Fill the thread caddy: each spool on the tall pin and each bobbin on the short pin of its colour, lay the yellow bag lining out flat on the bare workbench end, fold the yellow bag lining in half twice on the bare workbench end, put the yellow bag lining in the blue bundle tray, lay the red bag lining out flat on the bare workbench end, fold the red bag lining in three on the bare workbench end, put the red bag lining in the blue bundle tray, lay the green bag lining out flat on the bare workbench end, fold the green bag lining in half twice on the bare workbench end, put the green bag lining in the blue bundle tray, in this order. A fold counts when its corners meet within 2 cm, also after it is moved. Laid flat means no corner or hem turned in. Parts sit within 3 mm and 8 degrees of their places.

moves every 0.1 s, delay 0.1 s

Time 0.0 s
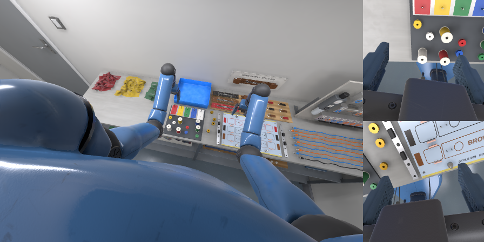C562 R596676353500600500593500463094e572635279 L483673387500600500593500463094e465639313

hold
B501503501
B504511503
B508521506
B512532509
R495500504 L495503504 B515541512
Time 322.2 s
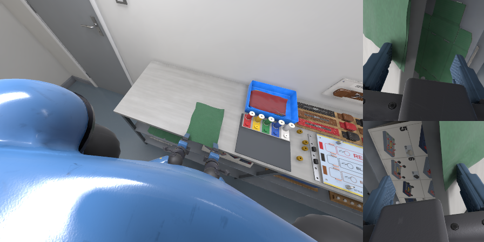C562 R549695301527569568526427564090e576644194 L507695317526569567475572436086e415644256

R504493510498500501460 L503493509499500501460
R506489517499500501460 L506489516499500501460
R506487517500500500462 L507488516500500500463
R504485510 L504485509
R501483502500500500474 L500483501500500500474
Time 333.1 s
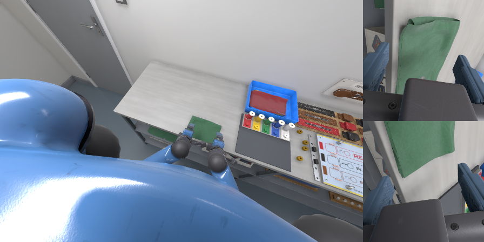C562 R550673310524575562527433569094e565649201 L513673324524574562527433569094e428649255

hold
hold
R500499500
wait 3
R500509499501500499500 L500509500501500500500
R500520499502500499500 L500520500502500499500
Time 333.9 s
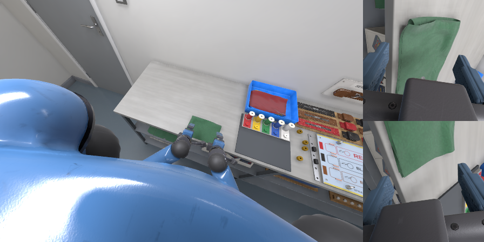C562 R550676309525574563527432569094e565649201 L513676324524574563527432568094e428649255

R499530499504500499500 L500529500503500498500
R498535499504500498500 L500535501504500498500
R498533499503500499500 L500533500503500499500
R499526500502500500500 L500526500502500500500
R500520500 L500520500
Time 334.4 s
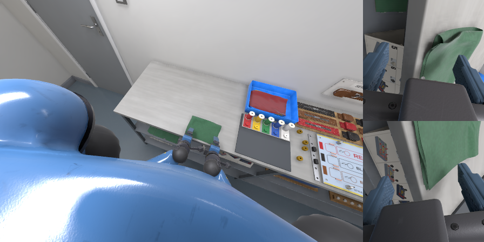C562 R549691309526570567526428565094e568647198 L513691324526570567526428565094e424647255

R500516499 L500516499
R498509494500500500500 L498509493
R495502488 L495502488
R494501483 L492501483
R494501482 L492501481
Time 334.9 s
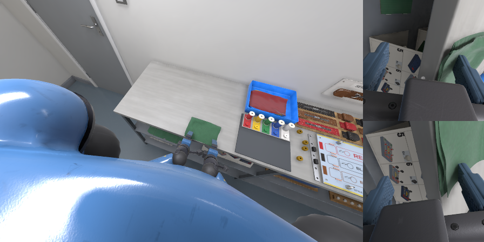C562 R547695304526569567526428564094e572646197 L511695318526569567525428564094e421646257

R494502484 L493501483
R495501487 L495500487499500500500
R499495496 L498495496
R502490506 L502489506
R506491519 L507490518
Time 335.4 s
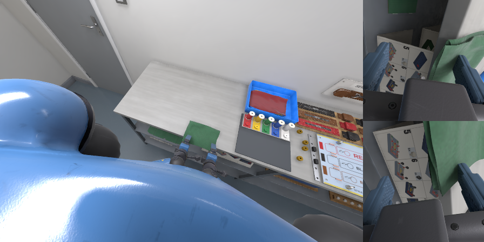C562 R546693301526569567526428565094e575645196 L510693315526570567525428565094e417645258

R511495528 L511495528
R511497527 L510498527
R508496519 L507497519
R503490509 L503491509
R500483501 L501482501
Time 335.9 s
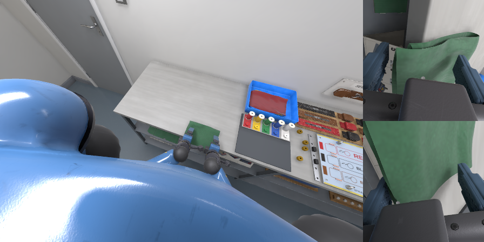C562 R550689312526570567526428565094e566648199 L514689326526570567526429565094e426648254

R498476495 L498476495
R497474493 L497474493
R499476496 L499476496
R501481500 L501481500
R500490502 L501490502
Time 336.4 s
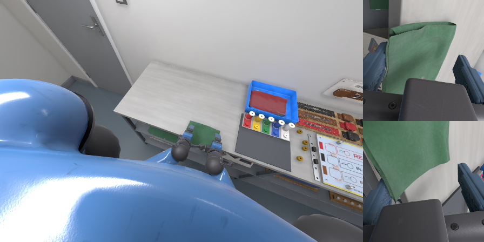C562 R550678311526570567526428565094e567648200 L514678325526570567526428565094e426648255

R500497501 L500497501
hold
hold
hold
hold
R500500500500500500460 L500500500500500500460
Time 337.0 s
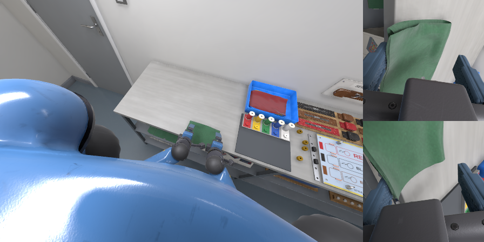C562 R550677311526570567526428565094e567648200 L514677325526570567526428565094e426648255

R499501499500500500460 L500501499500500500460
R498504496500500500460 L499504496500500500460
R498507494 L497507494500500500460
R497508493 L497508493500500500460
R497508492500500500460 L497508492500500500460
R497509491500500500460 L497509492500500500460
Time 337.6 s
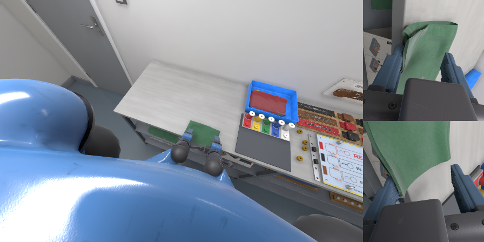C562 R549680308526570567526428565061e569647198 L513680322526570567525428565041e422647255

R497510491500500500460 L497510491500500500466
R496510492500500500460 L497510491
R496509493500500500460 L497509492
R498506495500500500460 L497506495
R500502498500500500471
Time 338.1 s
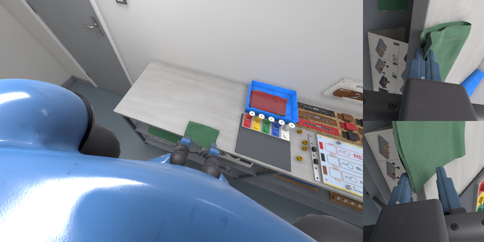C562 R547685304527569567526428565022e573646197 L511685318526569567525428565003e419646257

hold
hold
hold
hold
R502492504 L502491505
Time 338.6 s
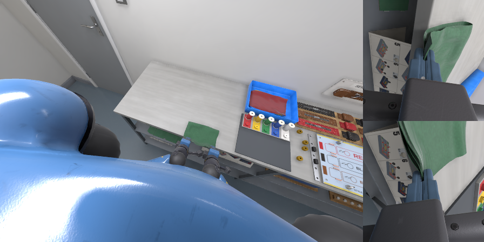C562 R547685304527569567526427564003e574646197 L511685318526569567525428564003e418645257

R504479511 L505478511
R507465519 L508464519
R510454525499500500500 L511455526
R515451531 L515452531499500500500
R519453536498500501500 L519453536498500501500
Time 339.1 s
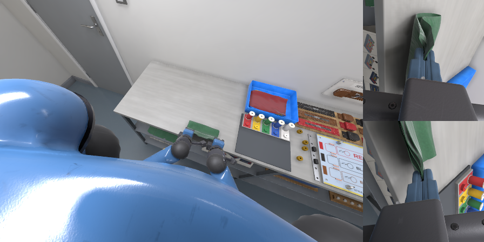C562 R552665315526570566526429565003e563650205 L516665329526570566525429566003e433650257

R523458541497500501500 L523457541497500502500
R527463544496500501500 L526463544496500502500
R529467546495501502500 L529467546496500502500
R530469547495501502500 L530469547495500502500
R530472549495500501500 L531472549495500502500
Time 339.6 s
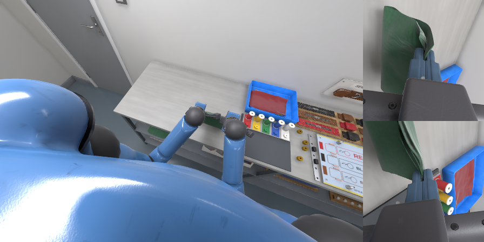C562 R566645339524576560528435571003e554652243 L531645353524576560528435571003e469651279

R530476550496500501500 L531476550496500501500
R531480552497500501500 L531480552497500501500
R531485553498500501500 L531484553498500501500
R531489555499500501500 L532489555498500500500
R531493556499500501500 L532493556499500500500
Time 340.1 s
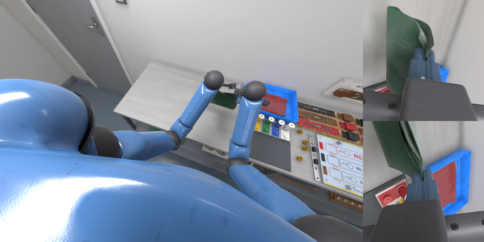C562 R586635371521581555530441575003e562639275 L550635385521581554530442575003e491636304

R531495557 L532495556499500500500
R530496556499501500500 L531496555
R528496553 L530497553500500500500
R526497549500500500500 L528497548499500500500
R520498538 L522497537
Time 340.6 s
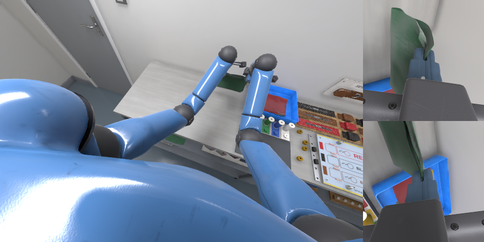C562 R602633400521583553530443577003e571619296 L566633414520583552530444577003e504612324

R513498525500500500500 L515498525
R505499512 L508500512
R500500503
hold
hold
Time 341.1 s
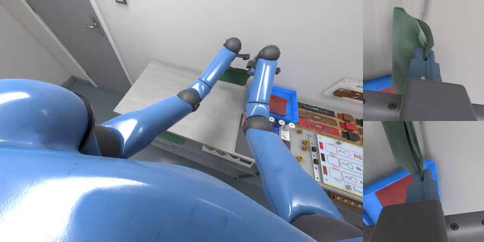C562 R605633405521582553530443577003e574612301 L569632419521582553530443577003e507603329

hold
hold
R500500501
R499500501
hold
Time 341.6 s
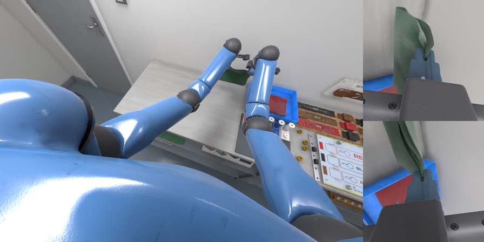C562 R604633405521582553530443577003e573612301 L569633419521582553530443577003e506604328

hold
hold
hold
hold
hold
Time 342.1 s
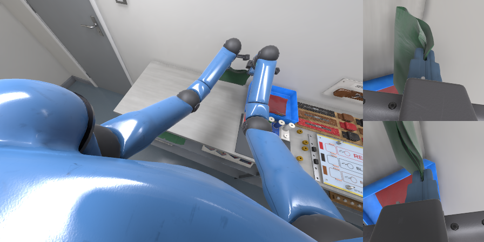C562 R604633405521582553530443577003e573612301 L569633419521582553530443577003e506604328

hold
B500498500
B501491500
B501480500
B502469500
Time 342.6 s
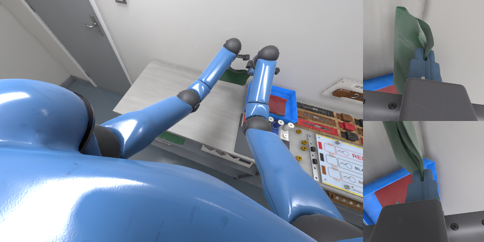C562 R605633405522582552530443577003e575612301 L570633418521582553530443577003e508604328

B503458500
B504450500
R504500499500500501500 B504444500
B504441500
B504439500
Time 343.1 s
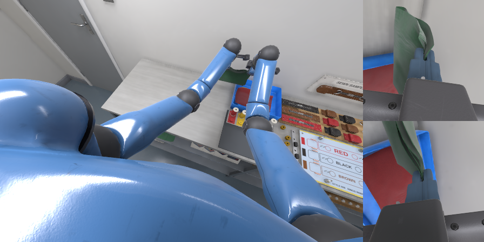C562 R604633405521583552531444577003e573611301 L569633419521582553530443577003e506604328

B504438500
B504439499
R500500499 B504443499
B503449500
B503457500
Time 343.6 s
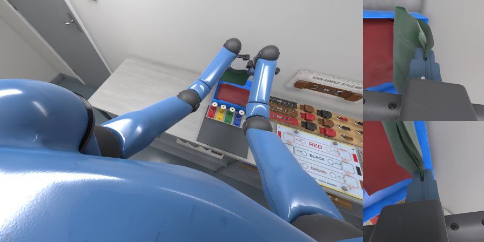C562 R604633405520583553531444577003e572612302 L568633419520582553530443577003e505604329

B503465500
B502475500
B501486500
hold
hold
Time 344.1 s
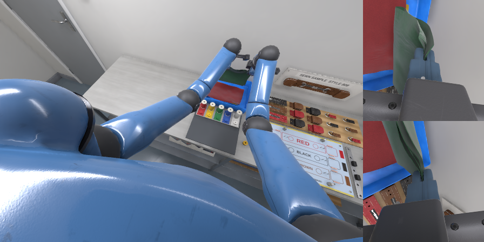C562 R604633405520583553531444577003e572612302 L568633419520582553530443577003e505604329

hold
hold
hold
hold
R506506508499500501500 L506506508503500499500 B500500500
